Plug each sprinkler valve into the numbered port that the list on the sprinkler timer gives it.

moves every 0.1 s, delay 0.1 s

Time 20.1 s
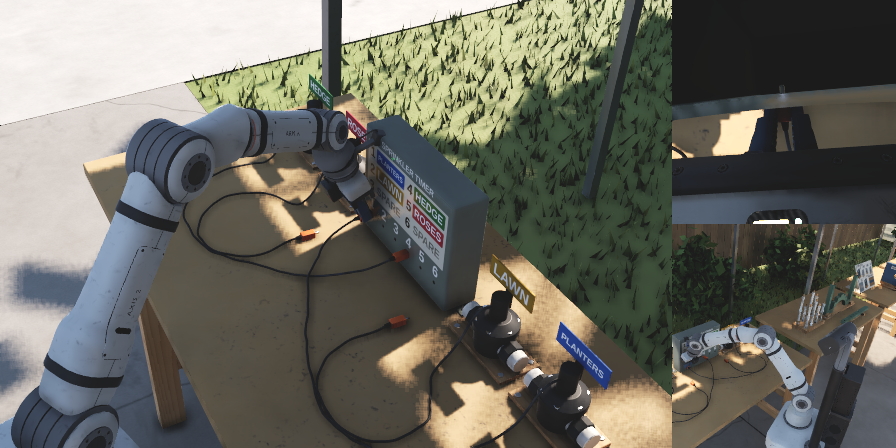C539 R512753570533593518547500412018e442667489

R500499500
hold
hold
hold
R496491498500501500500
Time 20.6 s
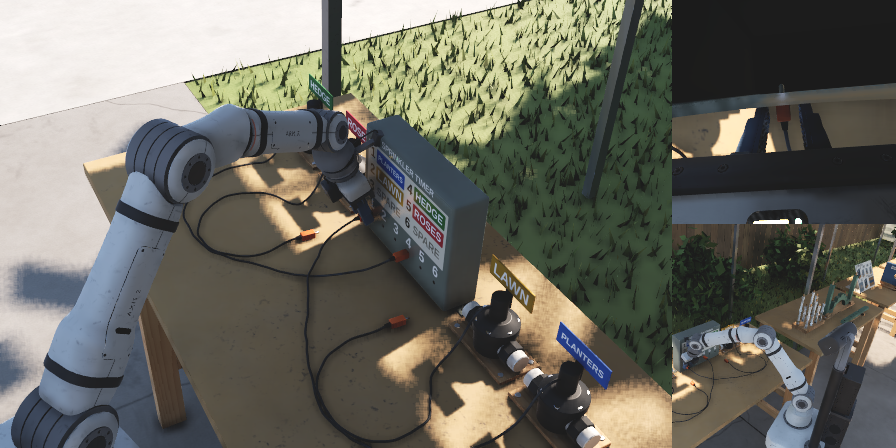C539 R512753570533593518547500412030e442667489

R490483495500502499503
R477478493500503498500
R465481492501505498500
R456490493501506498500
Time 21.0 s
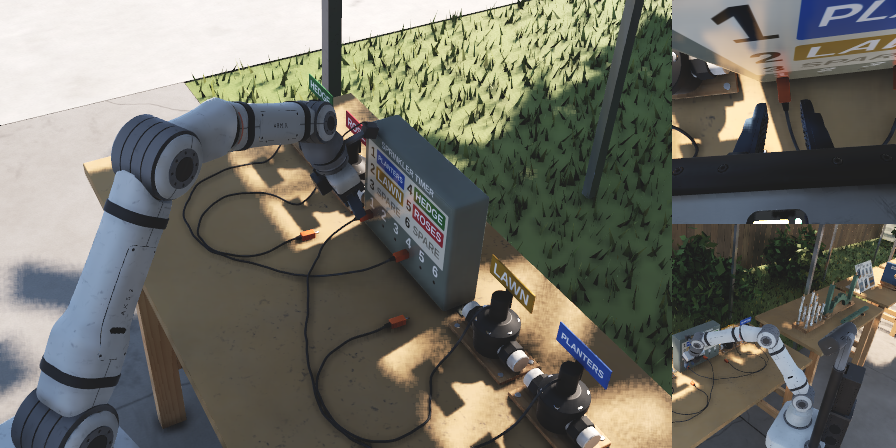C539 R506747568535592517544500410033e438663486

R452499494501505498500
R455506496500504498500
R462505497500504499500
R473503497
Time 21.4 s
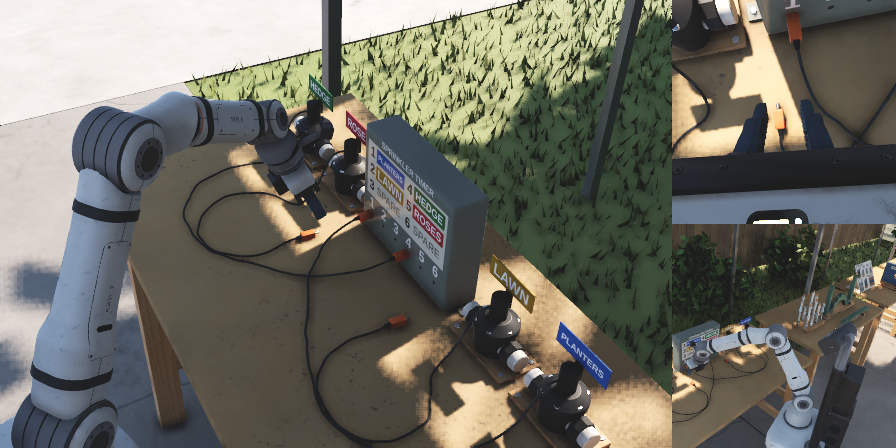C539 R488747566539591516538500407033e428657481

R482503498500502500500
R491501499
hold
hold
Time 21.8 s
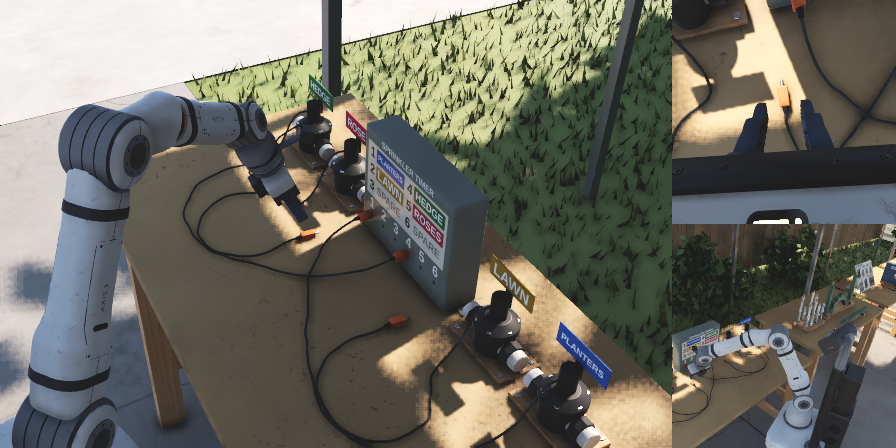C539 R481748565539591515536500407033e424656480

hold
R503507501500499500500
R505514502
R508522503500498500500
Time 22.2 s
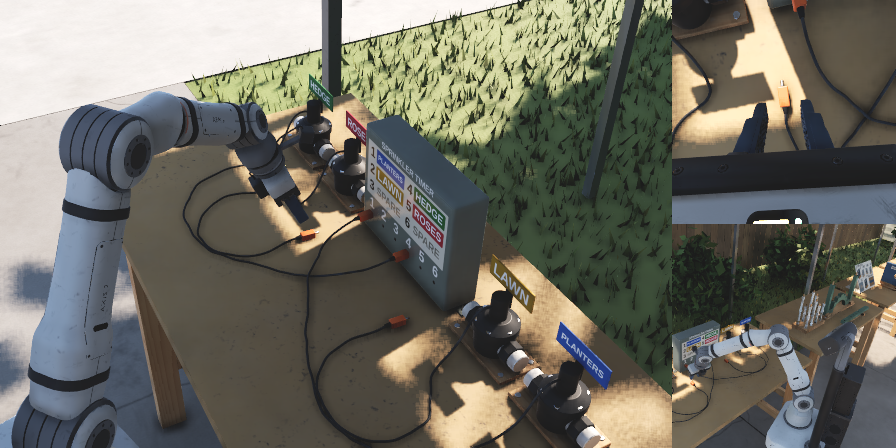C539 R482749566539591515536500407033e424656480

R508524503
R506524502
R504521501501499500500
R501516500
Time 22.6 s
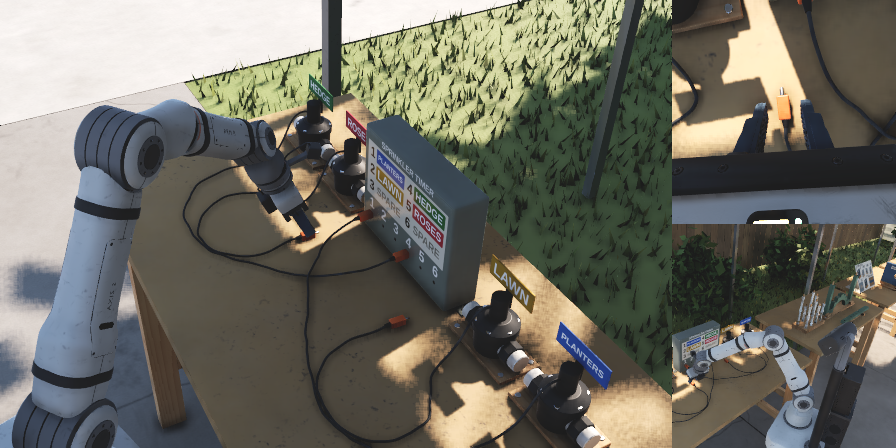C539 R484758567539591516538500407033e427659484

R501512500
R500506500
R500503500
hold
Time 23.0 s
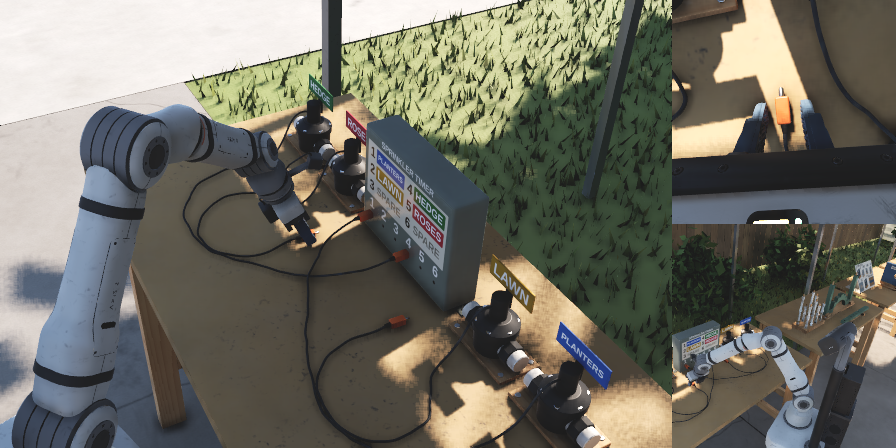C539 R485763567539591517538501408033e429660486

R500500500500500500467
hold
hold
hold
hold
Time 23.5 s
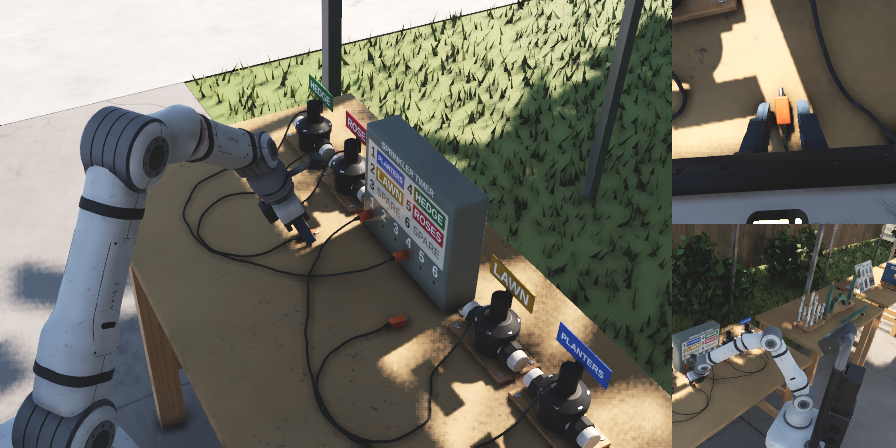C539 R485763567539591517538501408026e429660486

hold
hold
hold
R502491498
R505481495500499500500
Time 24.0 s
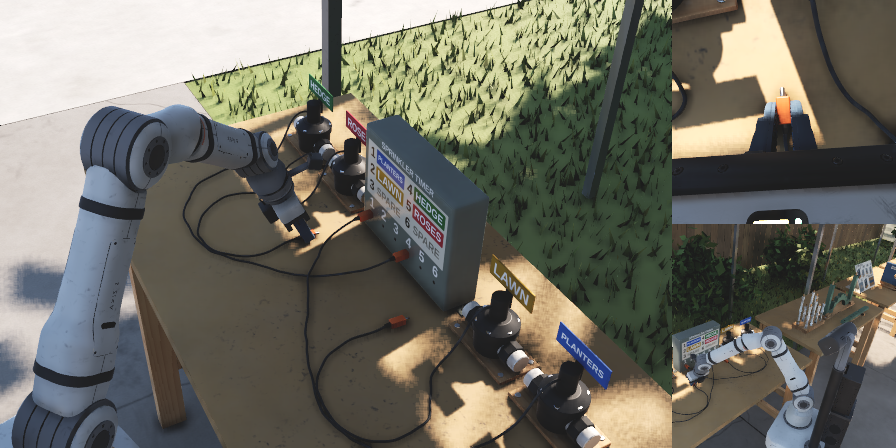C539 R485763567539591517538501408013e429660486

R510468491
R514462487500498500500
R521464478
R528473469499498500500
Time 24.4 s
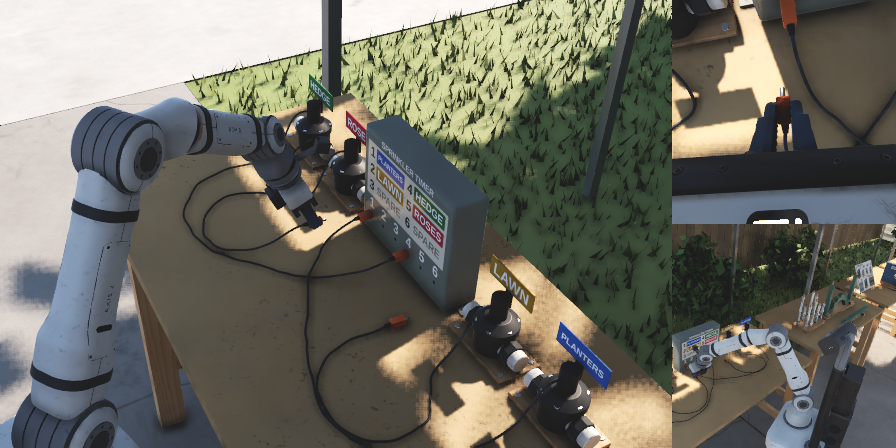C539 R489750563538591518540501409013e428657480

R533485464500497500500
R534494461
R535499459500498499500
R535500459499498499500
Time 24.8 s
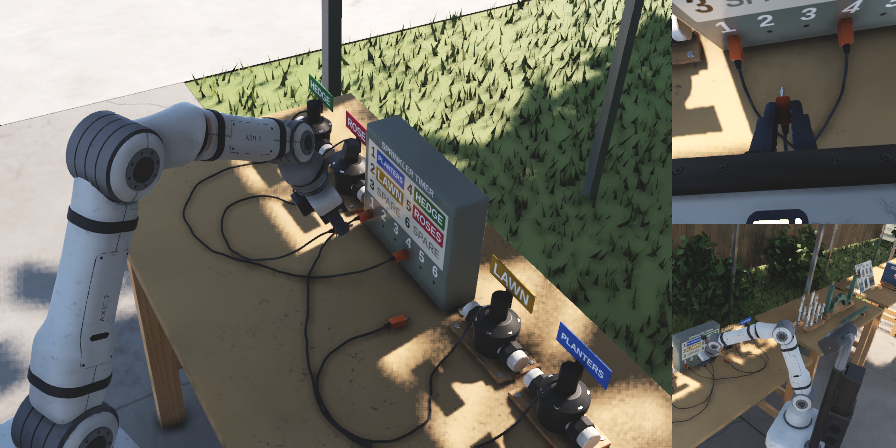C539 R501745550538591519543501410013e430653471

R535500460499498499500
R534501461500498500500
R532503468
R530508476500499500500
